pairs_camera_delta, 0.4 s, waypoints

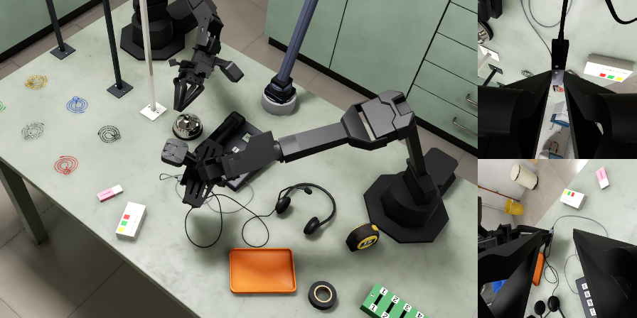R -135 -121 1208, -35 94 4, -35 -18 92, 31. L -126 46 1209, -53 15 83, -31 88 -36, 12. Camera 1125, 6 -61 -79

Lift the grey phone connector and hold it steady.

R: position x=+0 y=+0 z=+0 rotation rx=+0.1 ry=-0.1 rz=+0.0 grip=+1 | L: position x=-28 y=-56 z=-10 rotation rx=+19.3 ry=-8.5 rz=-14.0 grip=-4
